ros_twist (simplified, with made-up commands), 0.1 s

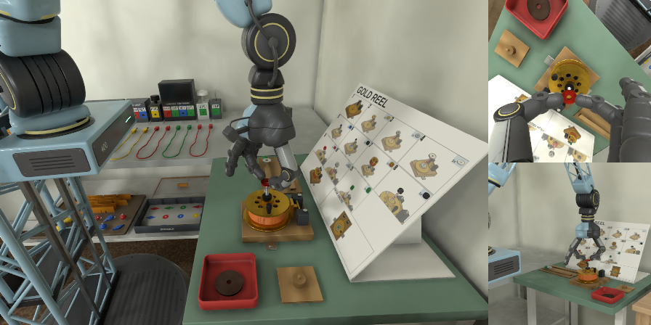R 540 -178 117, 0 -1 -100, -52 85 -1, 18, tips 0 -23 158, 30 98 175, 0 19 160, -30 98 176. Camera 444 -643 420, 9 88 -47, 99 -12 -4

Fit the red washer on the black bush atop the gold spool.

twist: {linear: {x: 0.001, y: 0.000, z: -0.021}, angular: {x: 0.04, y: -0.02, z: 0.00}}
gripper: {position: 0.003}
thumb: {thumb_x: 0.000, thumb_y: 0.000, thumb_z: 0.000}
index: {index_x: 0.000, index_y: 0.000, index_z: 0.000}
middle: {middle_x: 0.000, middle_y: 0.000, middle_z: 0.000}
ring: {ring_x: 0.000, ring_y: 0.000, ring_z: 0.000}
